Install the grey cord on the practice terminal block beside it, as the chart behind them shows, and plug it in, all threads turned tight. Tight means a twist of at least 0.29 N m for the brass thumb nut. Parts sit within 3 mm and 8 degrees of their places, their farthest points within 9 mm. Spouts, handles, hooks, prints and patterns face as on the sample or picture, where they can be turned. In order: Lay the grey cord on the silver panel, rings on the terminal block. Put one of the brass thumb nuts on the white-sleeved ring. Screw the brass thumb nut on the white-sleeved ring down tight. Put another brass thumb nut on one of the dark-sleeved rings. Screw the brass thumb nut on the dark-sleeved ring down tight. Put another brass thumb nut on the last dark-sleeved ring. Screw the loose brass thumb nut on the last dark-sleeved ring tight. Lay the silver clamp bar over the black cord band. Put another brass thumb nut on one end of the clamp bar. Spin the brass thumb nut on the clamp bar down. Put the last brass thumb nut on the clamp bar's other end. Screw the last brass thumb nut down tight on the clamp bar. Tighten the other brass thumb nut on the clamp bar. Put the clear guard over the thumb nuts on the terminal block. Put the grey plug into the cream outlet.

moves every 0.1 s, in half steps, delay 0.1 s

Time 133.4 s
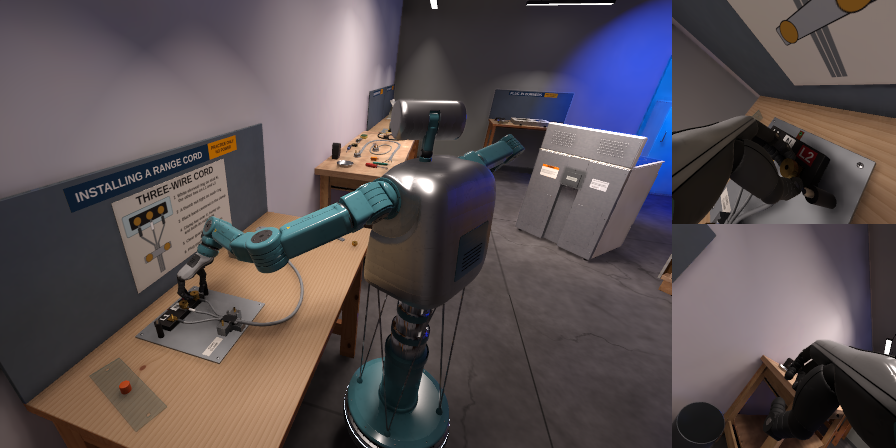C527 R610649637456577547460437567018t517523606i517570608m506544575e678572576 L392669456500600500561500579023t515475624i524438626m506436626e460609426

L502502501499514498500t504466485i497519492m499520490
L502500501499542498500
L502500501500558500500t503467485i496519492m498520490
L502500501502554499500
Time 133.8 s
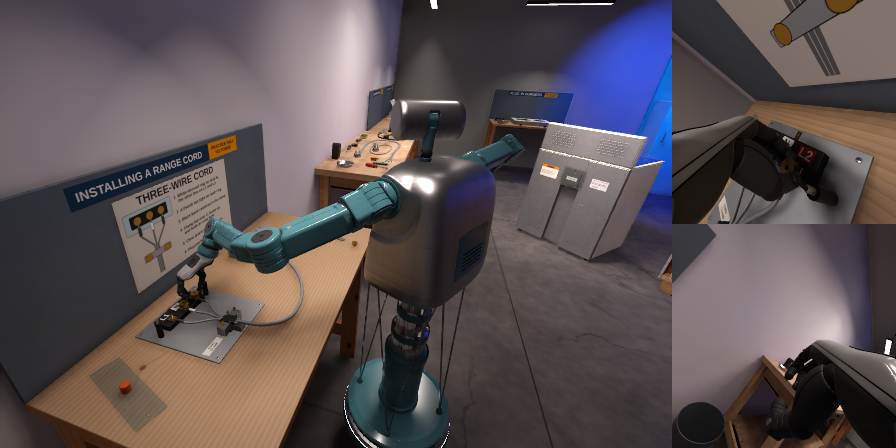C527 R610649637456577547460437567018t517523606i517570608m506544575e678572576 L392669456500600500571500571014t518469623i525440625m508439625e461607423

L502500501502544499500m497518491
L502500501500540500500t498467484i498521491
L502500501500538500500
L502500499500538500500t495468485i500523490m503515492
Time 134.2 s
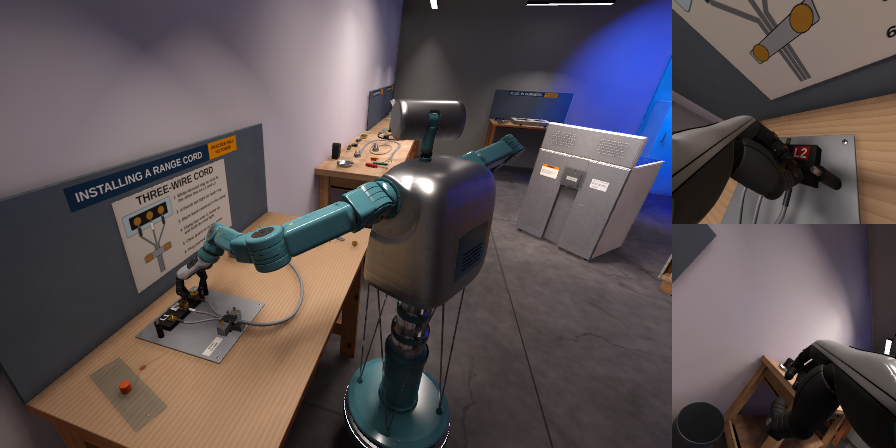C527 R610649637456577547460437567018t517523606i517570608m506544575e678572576 L392669456500600500590500543012t522467623i520438625m502442624e464601415

L502500499500538500500
L502500499500540500500t492469485
L501500502502532499500t491469485i493515494m500517492
L501500502502518499500
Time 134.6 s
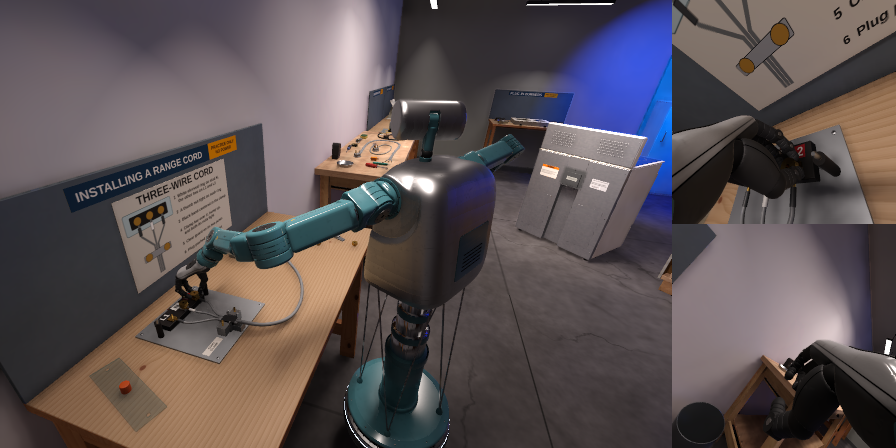C527 R610649637456577547460437567018t517523606i517570608m506544575e678572576 L392669456500600500599501517009t524467623i529444624m506441624e465595411

Lt489469484i492513494m498516491
Li493516492m497517491
hold
L500500500500506500500t489470485i496518492m500518491
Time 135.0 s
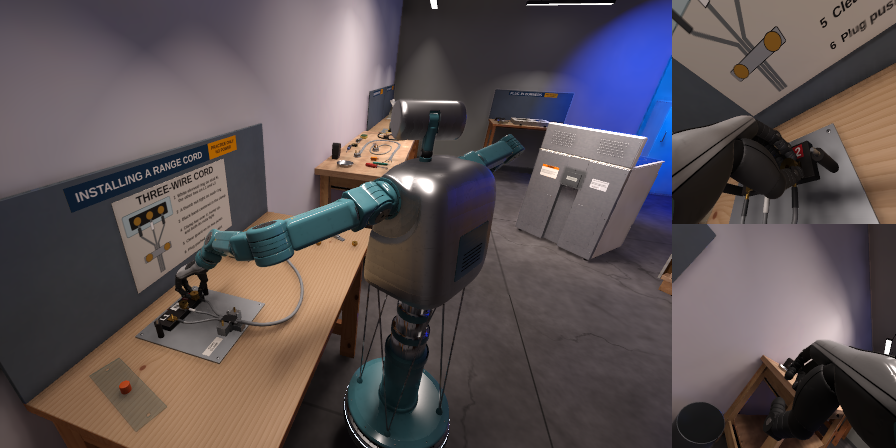C527 R610649637456577547460437567018t517523606i517570608m506544575e678572576 L392669456500600500600500509010t523466622i525441625m505440625e466594410

L499500498500518500500
L499500498500528500500
L499500498500532500500t488470485i494515494
L499500498499534498500
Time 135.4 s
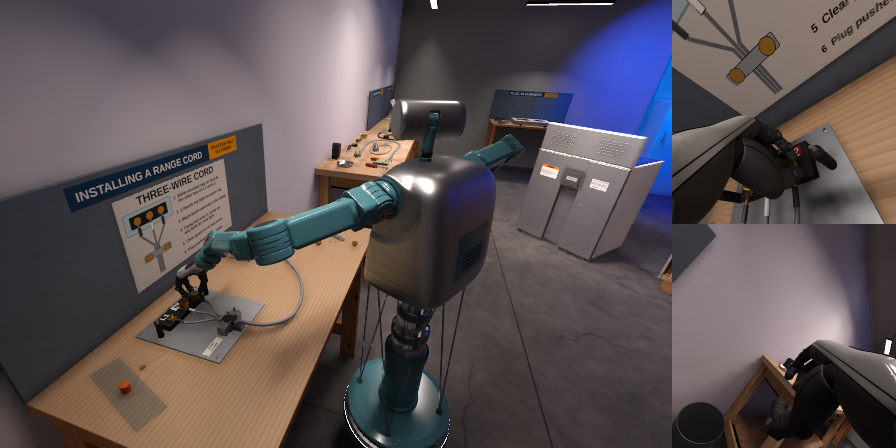C527 R610649637456577547460437567018t517523606i517570608m506544575e678572576 L392669456500600500600500499010t523466622i527443624m505440625e466592409

L499500498499534498500
L499500498500528500500t486470485i496518492
L500500500500516500500
hold
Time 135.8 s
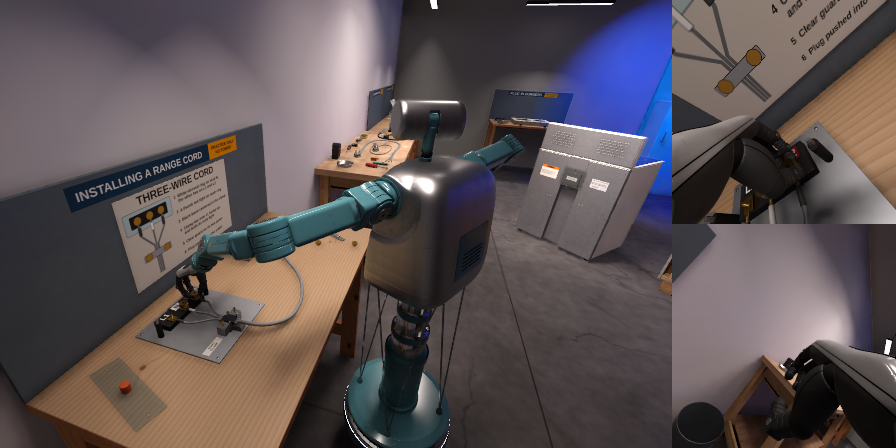C527 R610649637456577547460437567018t517523606i517570608m506544575e678572576 L392669456500600500597500478010t524466622i525441625m504442625e467590408

L500500500
hold
L500500500500510500500
L500502500500522500500
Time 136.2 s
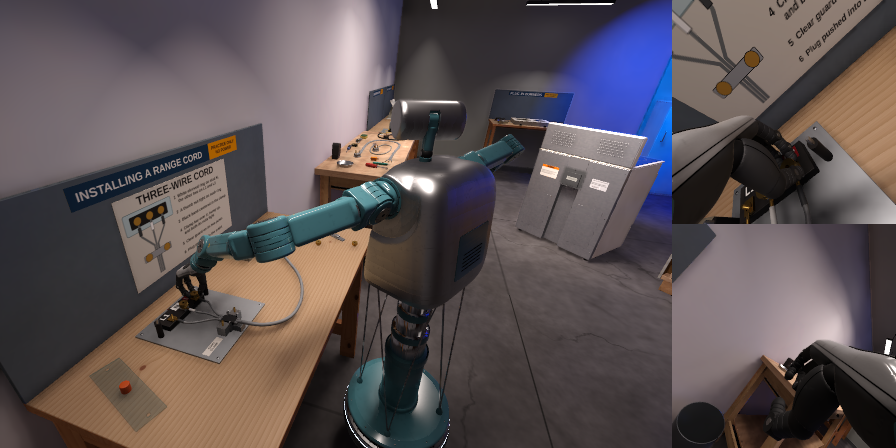C527 R610649637456577547460437567018t517523606i517570608m506544575e678572576 L392669456500600500597500476009t524466622i526442625m504442624e467590408

L500502500500530500500
L502500499502534499500
L502500499502534499500
L502500499500534500500
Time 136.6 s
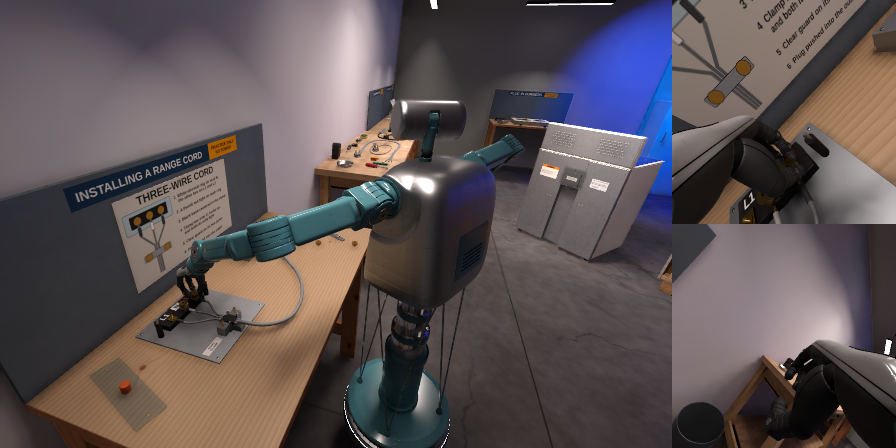C527 R610649637456577547460437567018t517523606i517570608m506544575e678572576 L392669456500600501591500458008t527466622i526442625m504443624e467590408

L502500499498530501500
L502500501t493467484i493521492m500518491
hold
Li497524490
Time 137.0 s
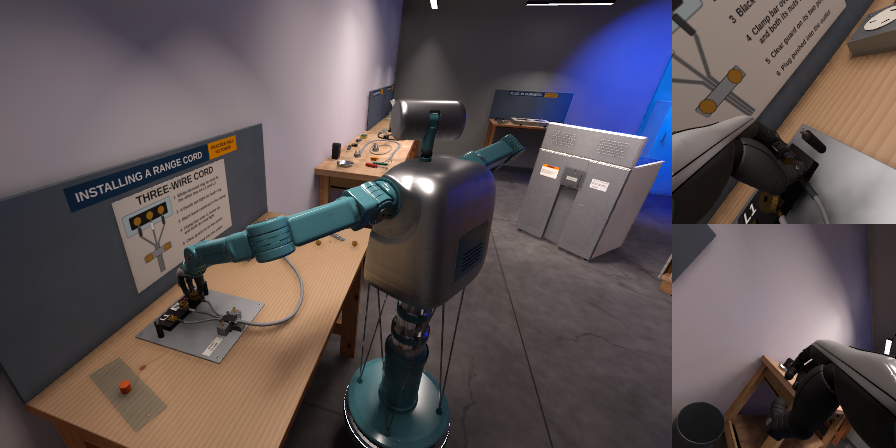C527 R610649637456577547460437567018t517523606i517570608m506544575e678572576 L391669455499600500583501445006t531463621i518438626m505446624e467590408

L505500503501504498500
Lt489469485i504525490
hold
L507500504499500498500
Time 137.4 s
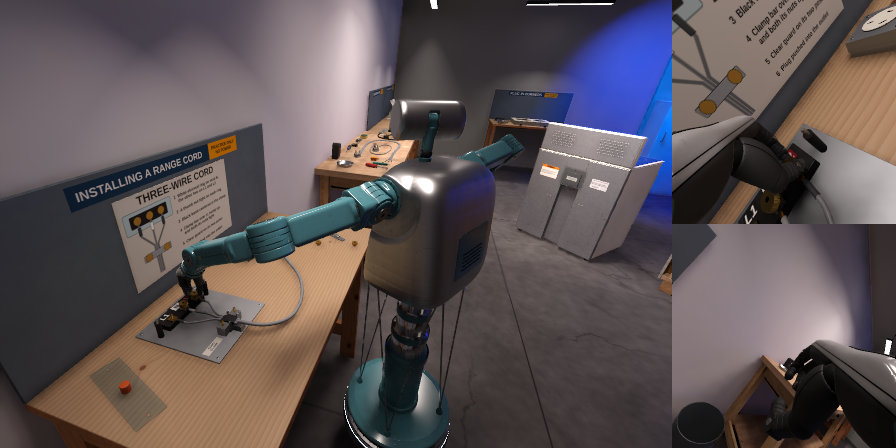C527 R610649637456577547460437567018t517523606i517570608m506544575e678572576 L391669455499600500583501444004t534462621i519439626m506448623e467590408

Lt488468484i499527489m498516491
hold
hold
L507496504t492471487i498524490m499513492
L509492504t489485495i500513494m499502497
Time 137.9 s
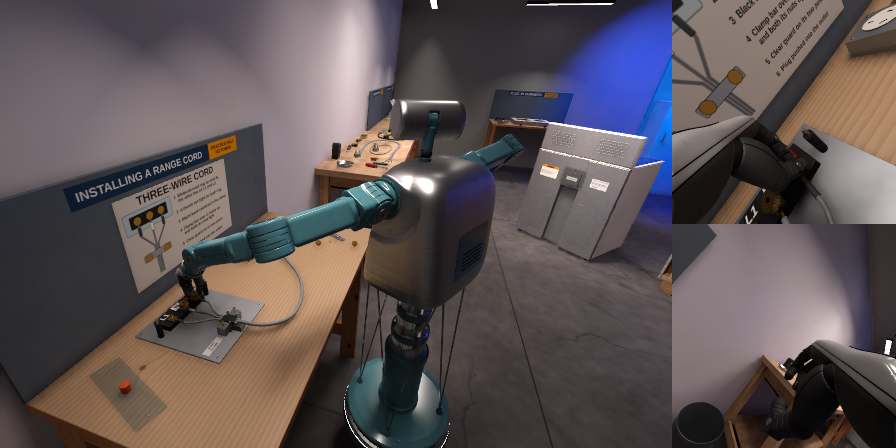C527 R610649637456577547460437567018t517523606i517570608m506544575e678572576 L391669455499600500582501443002t534462621i521440627m506449624e467590408

L509488502t488510503i501495498m501486501
L506482500t487522505i500489499m502484501
L504480501t485526505i500488499m502481501
L501484496498496501500t486524503i500491500m501488501
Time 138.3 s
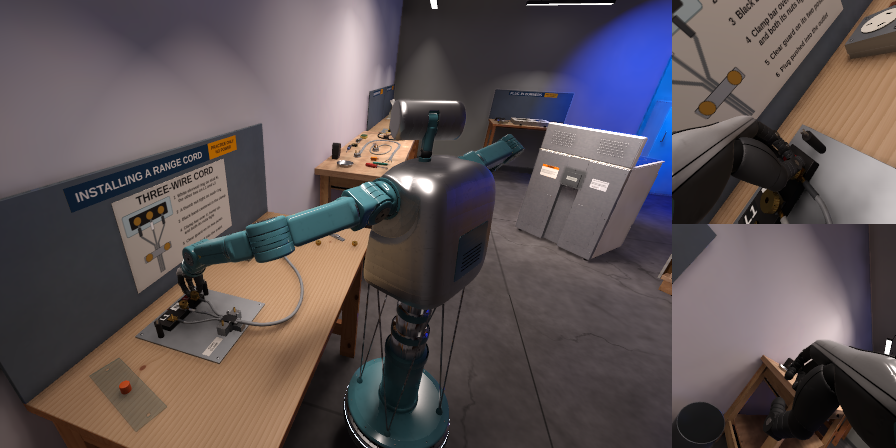C527 R610649637456577547460437567018t517523606i517570608m506544575e678572576 L392668456500600501582500443009t530461621i524437625m505438624e467590408

L499496498499478498500t488509500i500497500m501495501
L501500502499458498500t495499500m500500501
L503500503500446500500t499495500m500502500
L503498503501436502500
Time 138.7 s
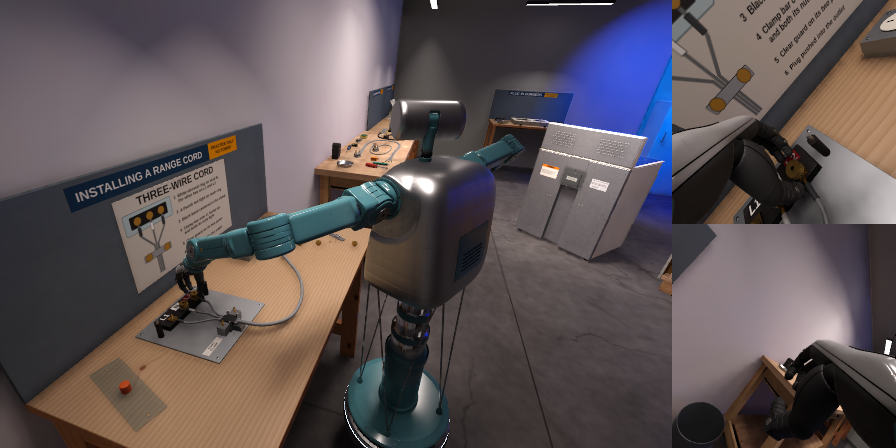C527 R610649637456577547460437567018t517523606i517570608m506544575e678572576 L392667455501600500590499457038t514481624i524429625m507428625e467588407

L501500502501426502500
L496500501501422502500
L496500501501430502500
L500506500500458500500
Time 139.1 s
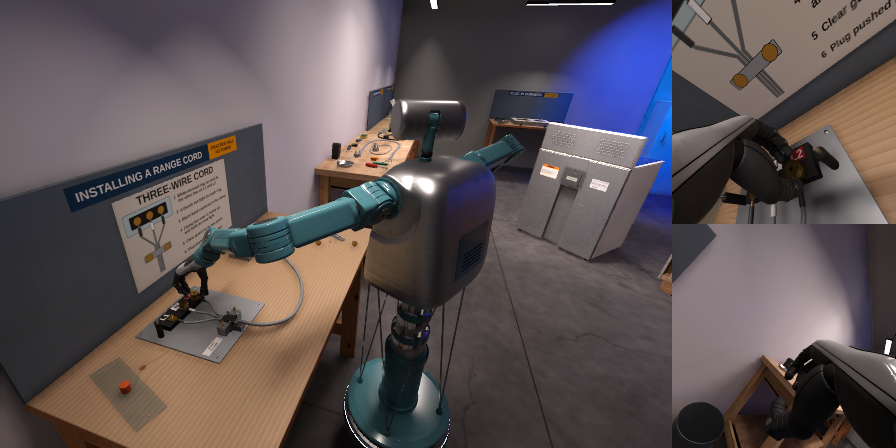C527 R610649637456577547460437567018t517523606i517570608m506544575e678572576 L392666456500600500600500506034t515477624i524429625m506429625e466592409

L500512500500484500500t500497500i500503500m500504500
L500516500t500496500i500504500m500505500
L502514499t500496500m500505500
L500508500500498500500t500496500i500504500m500505500
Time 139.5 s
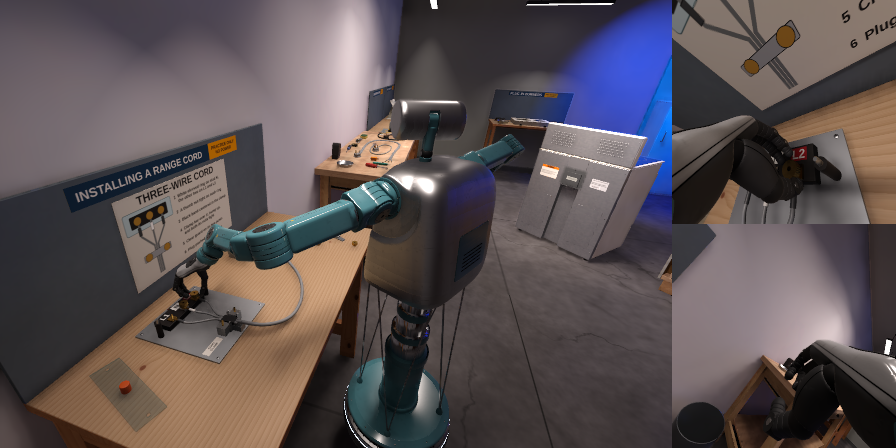C527 R610649637456577547460437567018t517523606i517570608m506544575e678572576 L392668456500600500597500525029t515475624i524431625m506432625e465597412

Lt500496500i500504500m500505500
L500500500t500496500i500504500m500505500
Lt500498500i500504500m500499500
Lt500501500i500504501m500499500
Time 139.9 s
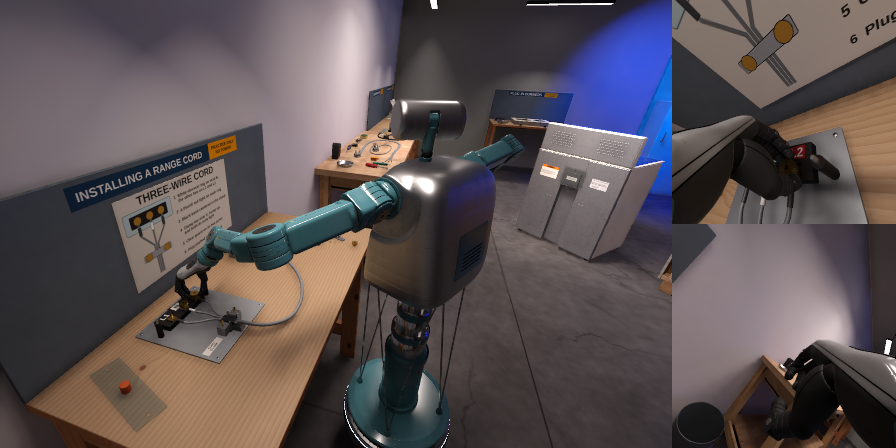C527 R610649637456577547460437567018t517523606i517570608m506544575e678572576 L392669456500600500597500526020t515472625i524436625m507437626e465598412

Li500504500
Lt501489498i499503499m500506498
Lt502478493i498509496m499512495
hold
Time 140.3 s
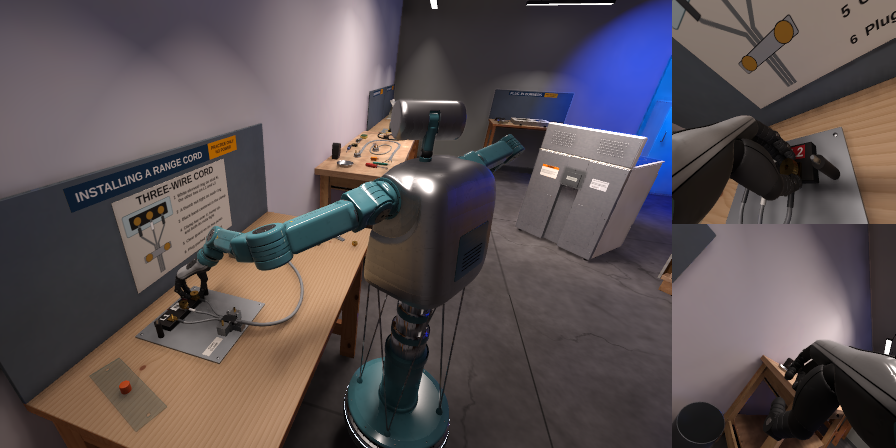C527 R610649637456577547460437567018t517523606i517570608m506544575e678572576 L392669456500600500597500526019t515471624i524438626m507436626e465597412

L500500500500504500500t502477492i498510496m499512495
L499500498500518500500t502474490i498512495m499514494
L499498498500532500500t502474489i498513495
L499498498500536500500t501472488
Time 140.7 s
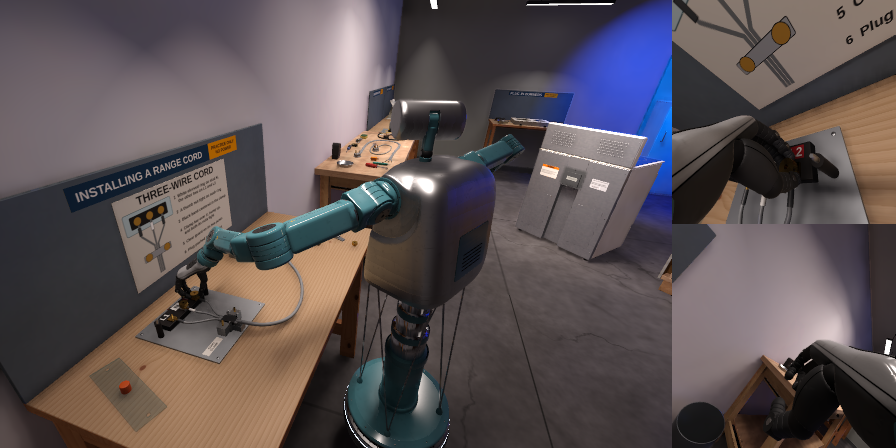C527 R610649637456577547460437567018t517523606i517570608m506544575e678572576 L392670456500600500598500521015t516469624i524439625m506438625e465596412

L499498498500536500500t500469486i497515494m500515493
L499498498500536500500t500466484i497517493m500516492
L499500498500538500500t499464482i497519492m500517491
L499500498500538500500t497464482
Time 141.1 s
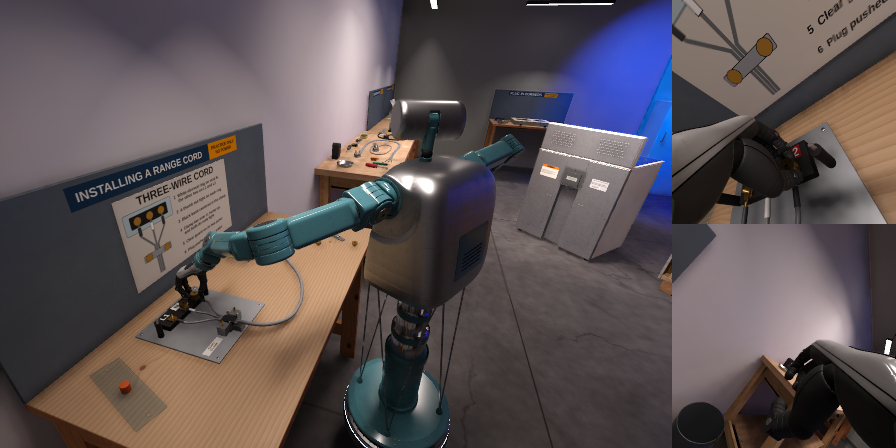C527 R610649637456577547460437567018t517523606i517570608m506544575e678572576 L392670456500600500600500495014t521468624i524438625m505440625e466592409

L498498499500538500500t495466483
L498498499500536500500
L498498499500536500500
L498498499500538500500t491467483
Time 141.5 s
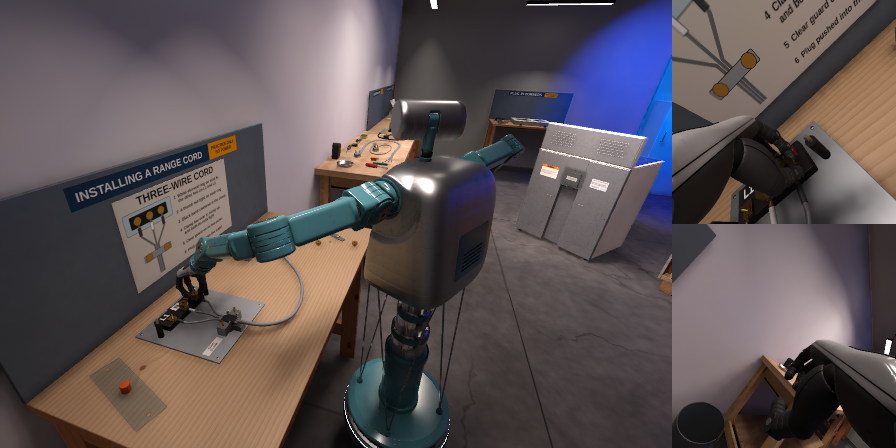C527 R610649637456577547460437567018t517523606i517570608m506544575e678572576 L392670456500600500595500469010t524465623i525440624m503441624e467590408

L498498501500538500500
L498498501500538500500t489466482m502513493
L499498502501534502500
L499498502501520502500t487467483
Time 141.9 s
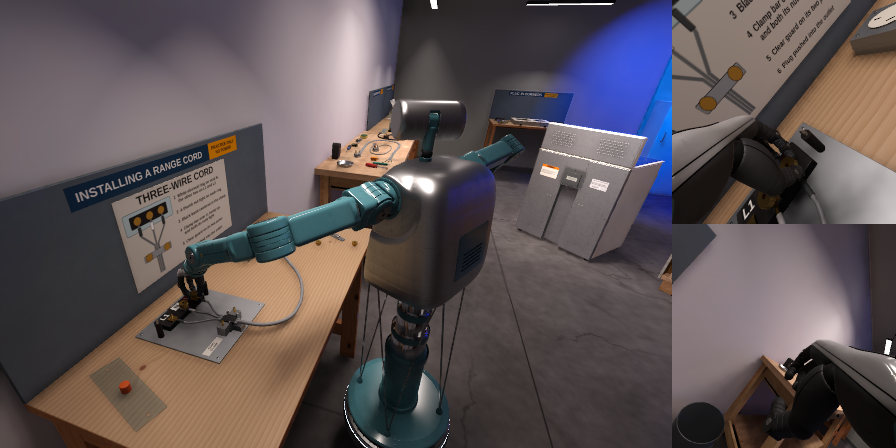C527 R610649637456577547460437567018t517523606i517570608m506544575e678572576 L392670455501600500584499445009t525465623i525438625m503444623e467590408

hold
Lt484467483m502510494
hold
Lt488477490i497513495m501507496
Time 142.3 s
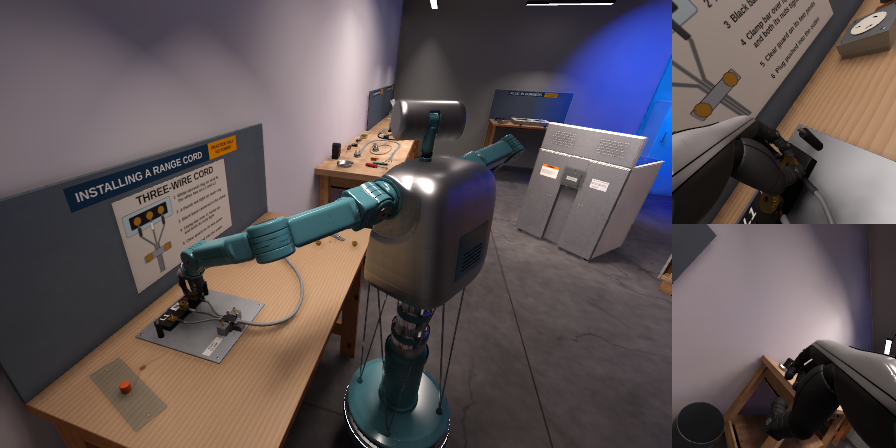C527 R610649637456577547460437567018t517523606i517570608m506544575e678572576 L392670455500600500579500439009t526465623i525438625m504444623e467591408

L502498506t496494498i499503499m499502499
L502498506500502500500t499500500i500499500m499500500
L502498506500500500500t499501500i500499500m499499500
Lt498502500i500499500m499498500
L502498506502502499500t498502500i500498500m499497500
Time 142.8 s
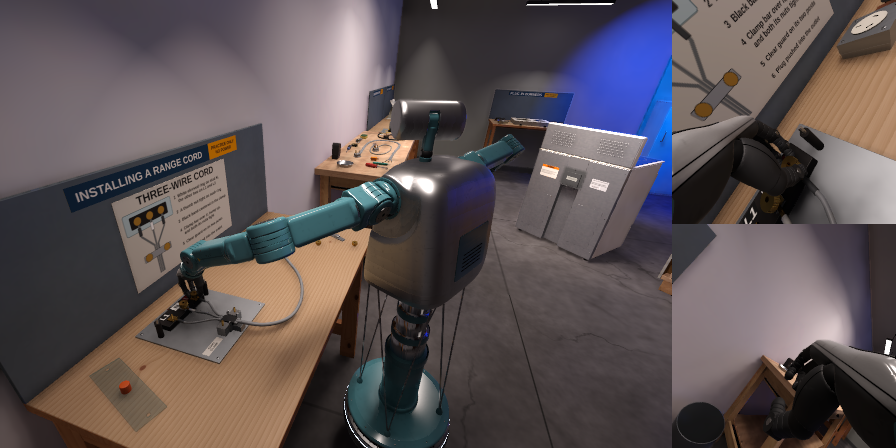C527 R610649637456577547460437567018t517523606i517570608m506544575e678572576 L391670455500600500579500439012t529467623i525436625m504444623e467591408

L502496506502504499500t495508501i500493500m500490501
L501492504t491511501i499492500m500484501
L502488501t489510501i499495500m503486501
L502482501t493504500m503494501
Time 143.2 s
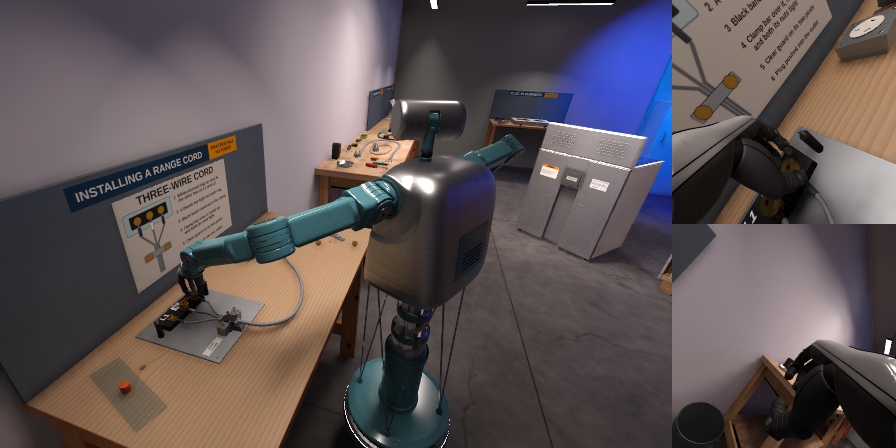C527 R610649637456577547460437567018t517523606i517570608m506544575e678572576 L392669456500600500578500438027t523474624i525430625m503434624e467591408

L507474508500498500500t496501500
L515466523500496500500
L528462540500492500500
L544466560499488498500
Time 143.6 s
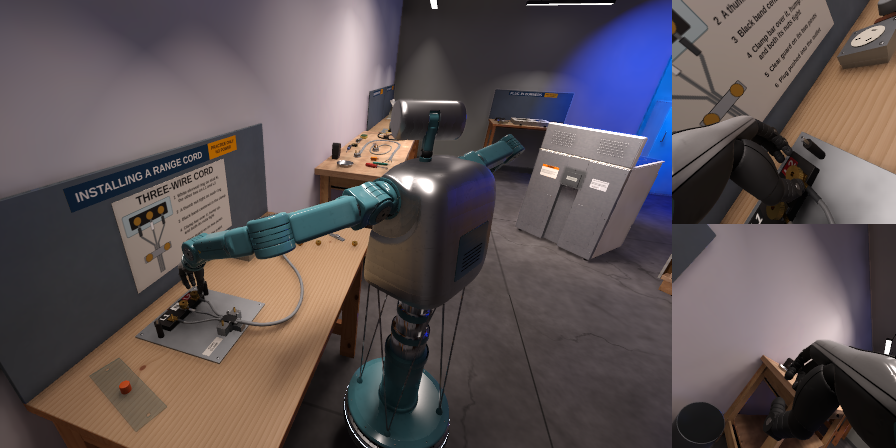C527 R610649637456577547460437567018t517523606i517570608m506544575e678572576 L393663458500600500579500439036t516479624i524428625m506428625e467587407

L556474578499486498500
L561484589500484500500
L565492594500484500500
L565498594500484500500
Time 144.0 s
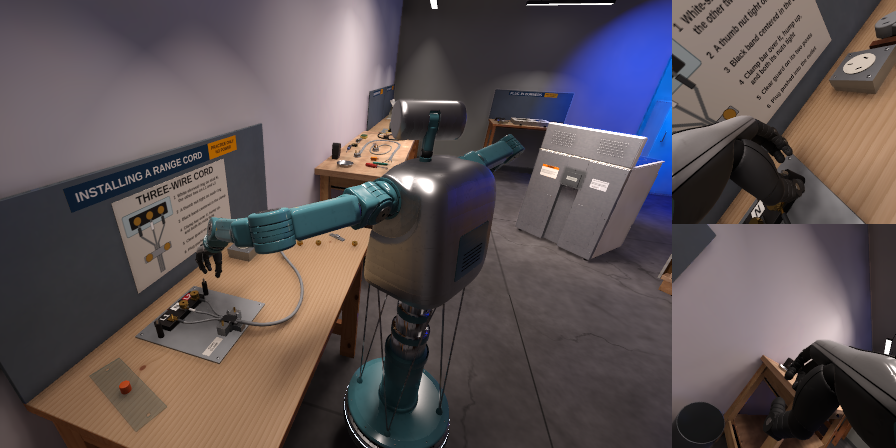C527 R610649637456577547460437567018t517523606i517570608m506544575e678572576 L404658473500600500585500447036t516479624i524428625m506428625e468585407

L565498594500482500500e480560533
L565500594500482500500
L565498596500484500500
L567502595500484500500
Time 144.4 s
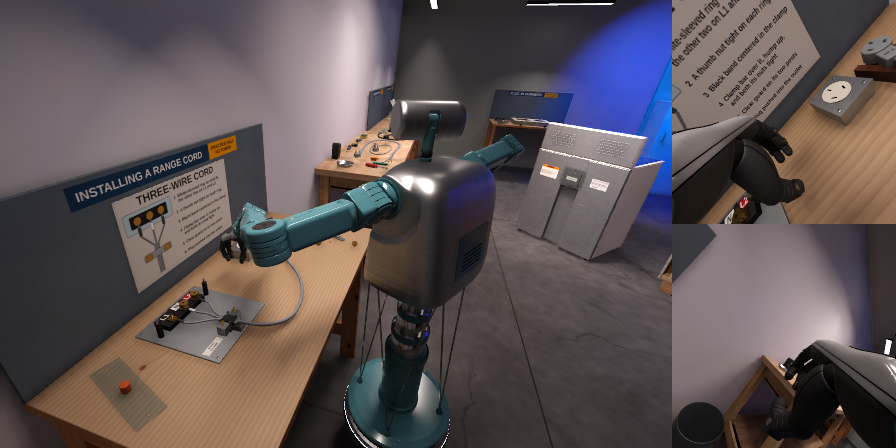C527 R610649637456577547460437567018t517523606i517570608m506544575e678572576 L418657493500600500591500458036t516479624i524428625m506428625e464597414

L567500595500484500500
L568500593500484500500
L567500593500484500500
L567502593500482500500
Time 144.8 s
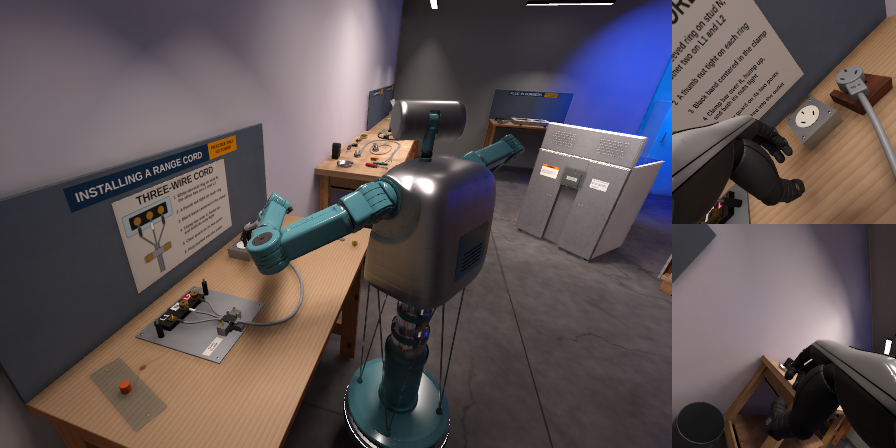C527 R610649637456577547460437567018t517523606i517570608m506544575e678572576 L433657513500600500595500469036t516479624i524428625m506428625e460613431

L567502593500482500500e505544619
L567500595500484500500
L567500593500484500500
L566504591500486500500
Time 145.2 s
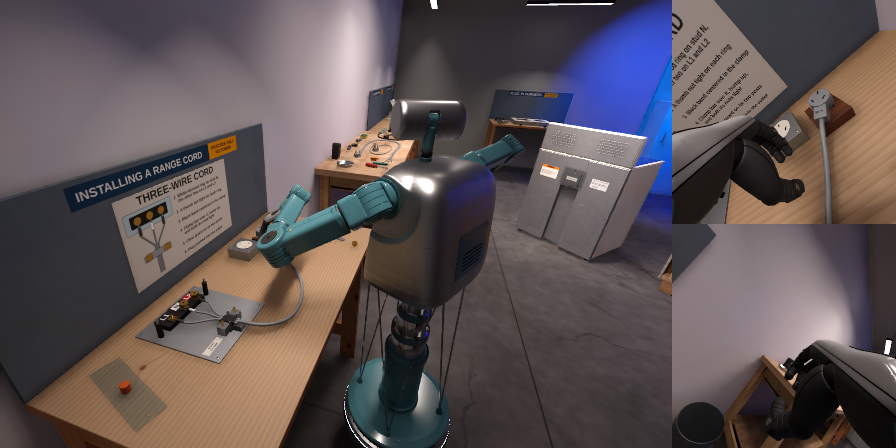C527 R610649637456577547460437567018t517523606i517570608m506544575e678572576 L447657532500600500598500481036t516479624i524428625m506428625e462624456

L562508584500486500500
L552518572500488500500
L542530559500492500500e533508563
L529542544500494500500e527508542
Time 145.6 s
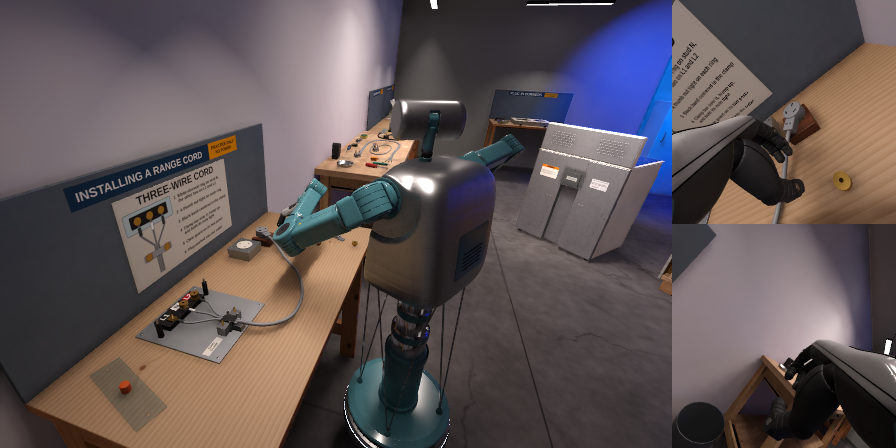C527 R610649637456577547460437567018t517523606i517570608m506544575e678572576 L460659550500600500600500491036t516479624i524428625m506428625e469628478

L522546531
L516544520502498499500
L511532516
L505518509500500500500
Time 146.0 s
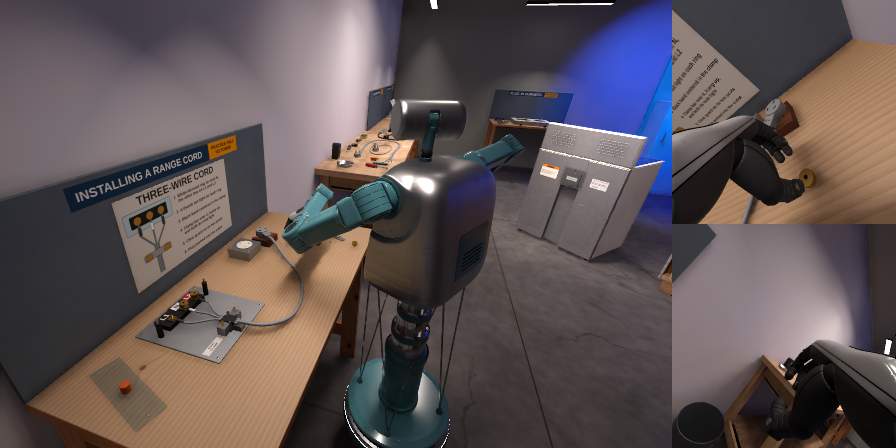C527 R610649637456577547460437567018t517523606i517570608m506544575e678572576 L465668557500600500600500495036t516479624i524428625m506428625e475631485

hold
L499500498
hold
L499502498
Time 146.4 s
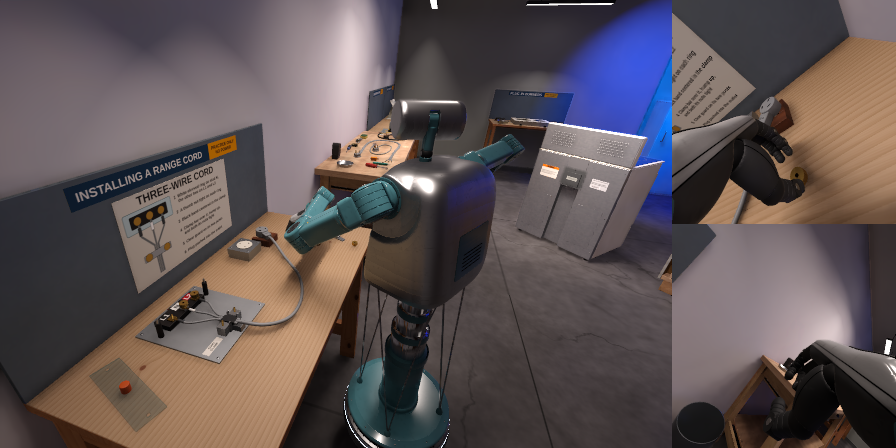C527 R610649637456577547460437567018t517523606i517570608m506544575e678572576 L466670558500600500600500495036t516479624i524428625m506428625e476631486

L501506498
L501512496
L501516496
L501518496
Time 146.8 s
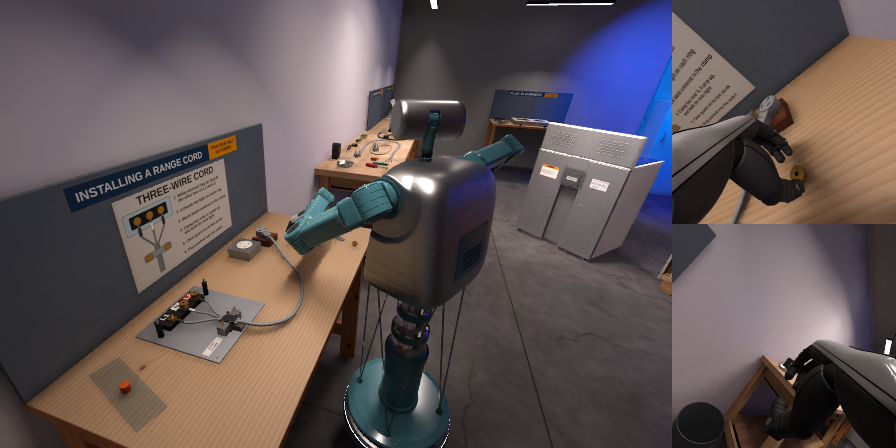C527 R610649637456577547460437567018t517523606i517570608m506544575e678572576 L466671558500600500600500495036t516479624i524428625m506428625e476632485

L499520498
L500518500
L500516500
L500512500
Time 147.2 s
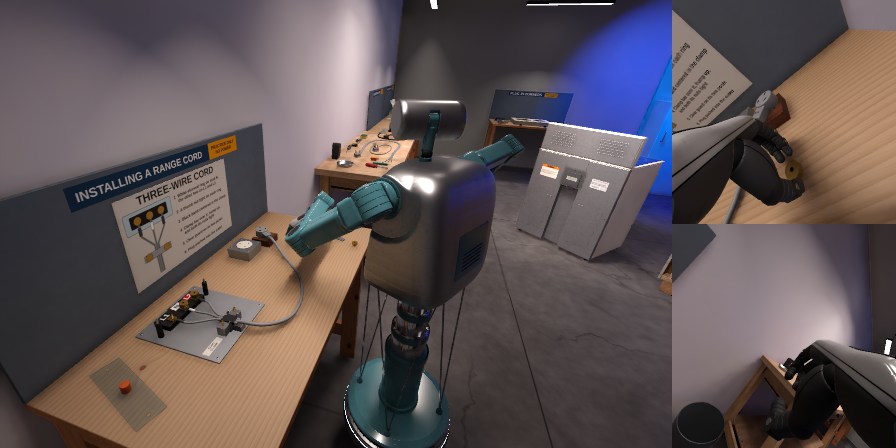C527 R610649637456577547460437567018t517523606i517570608m506544575e678572576 L466675557500600500600500495036t516479624i524428625m506428625e477633484

hold
hold
Lm500501500
Lt499496500i500504500m500505500
hold
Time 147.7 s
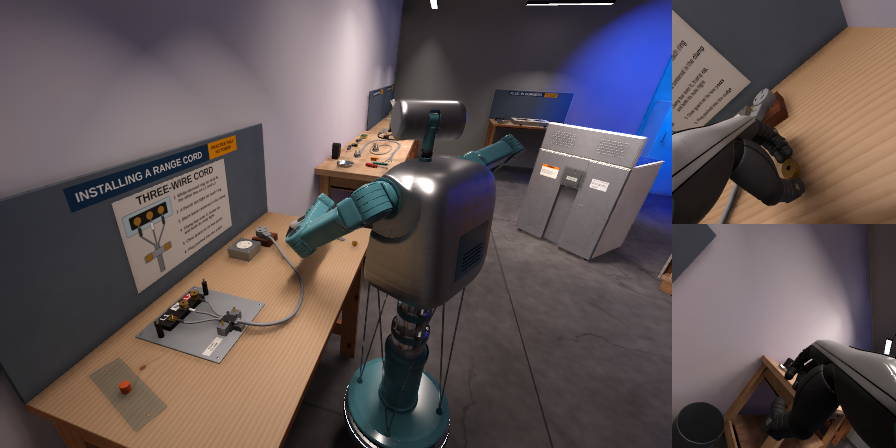C527 R610649637456577547460437567018t517523606i517570608m506544575e678572576 L466677557500600500600500495035t516479624i524428625m506429625e477634484

Lt500496500i500504500m500505500
Lt500496500i500504500m500505500
Li500504500m500505500
Lt500497500i500504500m500505500
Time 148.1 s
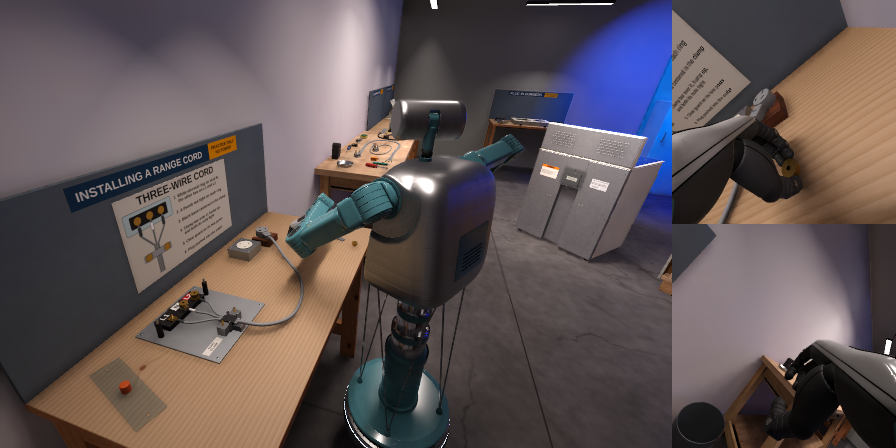C527 R610649637456577547460437567018t517523606i517570608m506544575e678572576 L466677557500600500600500495024t515474624i524434625m506435625e477634484

Lt500496500i500504500m500505500
Li500504500m500505500
Lt500501500i499504500m500499500
Lt500496499i499501500m500502499
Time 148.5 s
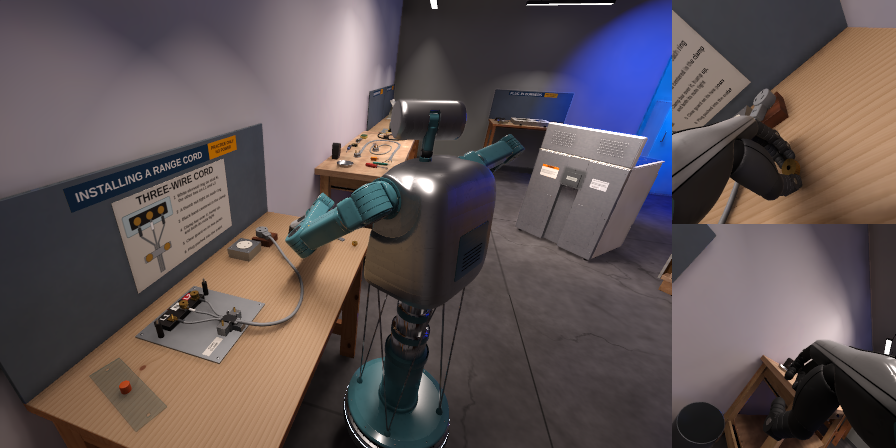C527 R610649637456577547460437567018t517523606i517570608m506544575e678572576 L466677557500600500600500495019t515472625i524438625m506440626e477634484

Lt501489497i499503499m500504498
Lt501485496i499504498m500506497
Lt501489497m500505498
Lm499506498
